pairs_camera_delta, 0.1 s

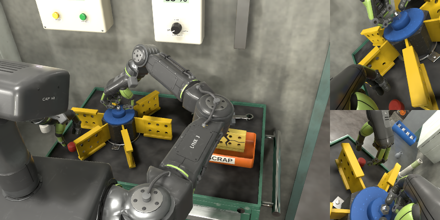R -149 -2 1148, 6 79 62, -98 -6 17, 12, tips 17 27 107, 18 66 107, 7 43 74, -10 40 66, -21 39 59. L -306 87 1129, 6 78 62, -41 59 -70, 43, tips 15 -18 125, 24 -76 125, 6 -76 125, -10 -40 66, -21 -39 59. Base. Camera 1762, -6 -79 -62

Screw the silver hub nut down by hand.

R: position x=-2 y=+1 z=+1 rotation rx=-1.5 ry=-19.3 rz=-15.1 grip=-5 thumb thumb_x=+1 thumb_y=+5 thumb_z=+0 index index_x=+0 index_y=-4 index_z=+1 middle middle_x=+0 middle_y=+0 middle_z=-1 ring ring_x=+0 ring_y=+0 ring_z=+0 little little_x=+0 little_y=+0 little_z=+0 | L: position x=+0 y=+0 z=+0 grip=+1 thumb thumb_x=+0 thumb_y=+1 thumb_z=+0 index index_x=+0 index_y=-1 index_z=+0 middle middle_x=+0 middle_y=+0 middle_z=+0 ring ring_x=+0 ring_y=+0 ring_z=+0 little little_x=+1 little_y=+0 little_z=+0 | base forward=+0 left=+0 turn_left=+0.0
